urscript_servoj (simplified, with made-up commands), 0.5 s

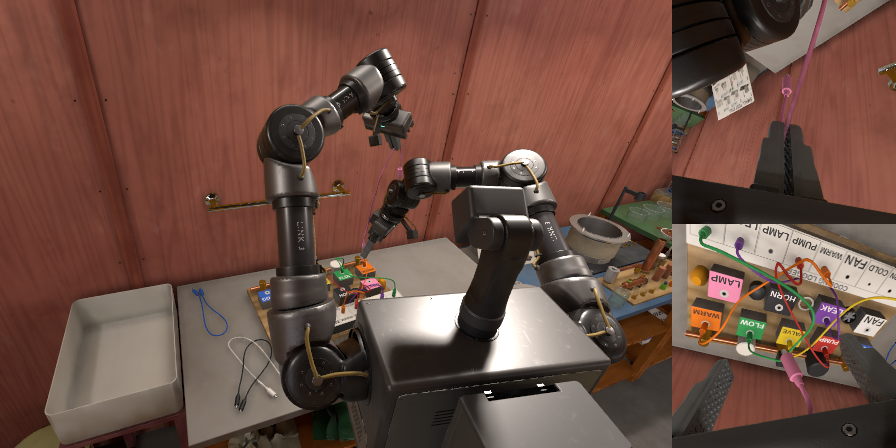R joints 121 7 -110 91 -57 18 132, 573 5 287, 22 24 -95, -74 67 -1, 92. L joints 144 8 -101 68 -63 36 125, 573 -16 607, 45 -46 -77, 72 70 0, 3. Torso joints 719. Camera -329 333 922, 84 -19 -51, -18 -98 7
right: servoj([2.1108, 0.1183, -1.9194, 1.5914, -1.0010, 0.3146, 2.3024])
right: rq_move(42)
left: servoj([2.5132, 0.1339, -1.7619, 1.1946, -1.0985, 0.6327, 2.1783])
left: rq_move(248)
set_torso([0.719])

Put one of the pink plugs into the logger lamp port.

right: servoj([2.0424, 0.2062, -1.8843, 1.7228, -0.8709, 0.0617, 2.3352])
right: rq_move(126)
left: servoj([2.5126, 0.1359, -1.7606, 1.1982, -1.0982, 0.6306, 2.1798])
left: rq_move(255)
